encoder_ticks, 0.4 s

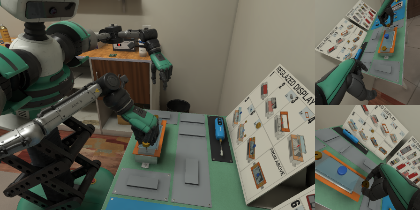R joints 90 62 -77 131 52 -81 69, 489 -159 82, 0 1 -100, 100 -1 0, 10, tips 15 30 124, 15 64 125, 7 45 62, -10 43 55, -22 42 51. L joints 90 74 -69 123 89 -62 3, 482 187 122, 0 0 -100, -70 71 0, 43, tips 15 -7 125, 15 -86 126, 6 -44 74, -10 -40 66, -21 -39 60. Torso joints 170. Base. Camera 595 -656 513, -12 85 -51, 99 15 1
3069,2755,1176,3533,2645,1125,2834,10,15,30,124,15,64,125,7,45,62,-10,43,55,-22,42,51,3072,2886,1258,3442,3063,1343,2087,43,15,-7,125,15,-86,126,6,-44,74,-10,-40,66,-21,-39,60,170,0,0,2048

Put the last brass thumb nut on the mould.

3062,2751,1170,3534,2627,1127,2841,0,17,40,122,16,56,123,7,45,62,-10,44,55,-22,42,51,3073,2884,1258,3443,3061,1342,2090,42,15,-7,125,15,-86,126,6,-44,74,-10,-40,65,-21,-39,59,170,0,0,2048
